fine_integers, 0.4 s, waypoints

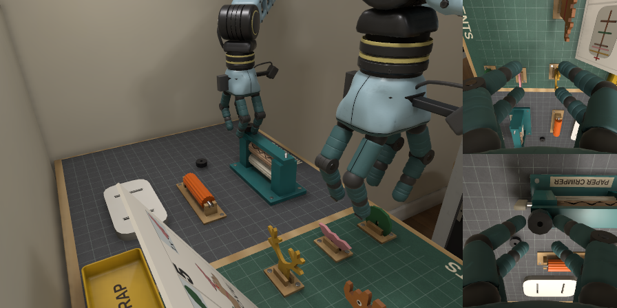R 420 -196 108, 0 0 -100, -35 94 1, 30, tips 18 -23 131, 19 23 131, -19 23 131, -19 -22 130. L 344 213 194, -1 0 -100, 94 33 0, 40, tips 19 28 131, 19 -28 131, -19 -28 131, -19 28 131. Base. Camera 534 510 411, -11 -88 -46, -99 14 -3
41997,-19592,10777,5587,-30899,-75,2999,1814,-2336,13138,1857,2283,13073,-1857,2262,13054,-1857,-2224,13035,34415,21340,19445,-18104,-25618,41,4007,1857,2837,13102,1857,-2790,13088,-1857,-2788,13088,-1857,2791,13087,0,0,0

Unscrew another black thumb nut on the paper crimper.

41594,-21505,10755,-11941,-29055,-66,2991,1816,-2329,13142,1857,2203,13059,-1857,2242,13035,-1857,-2316,13087,34407,21423,19453,-18105,-25621,44,4009,1857,2909,13044,1857,-2755,13072,-1857,-2754,13072,-1857,2757,13071,24,8,-1
